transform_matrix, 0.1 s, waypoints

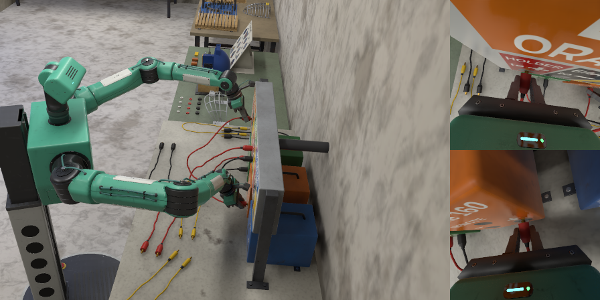R 723 -193 49, 56 11 -82, -32 -88 -34, 22. L 846 147 254, 45 -16 -88, -33 -94 0, 22. Base. Camera 168 -1456 1287, 28 77 -58, 95 -30 7
right matrix: 0.763 -0.320 0.561 0.723 -0.453 -0.884 0.112 -0.193 0.461 -0.339 -0.820 0.049; gripper: 0.022
left matrix: 0.828 -0.331 0.453 0.846 -0.291 -0.944 -0.157 0.147 0.479 -0.002 -0.878 0.254; gripper: 0.022
base: 0.000 0.000 0.000

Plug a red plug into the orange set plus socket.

right matrix: 0.757 -0.317 0.572 0.726 -0.450 -0.887 0.104 -0.195 0.474 -0.336 -0.814 0.049; gripper: 0.000
left matrix: 0.823 -0.338 0.457 0.849 -0.292 -0.941 -0.170 0.147 0.488 0.007 -0.873 0.254; gripper: 0.000
base: 0.001 0.001 0.000
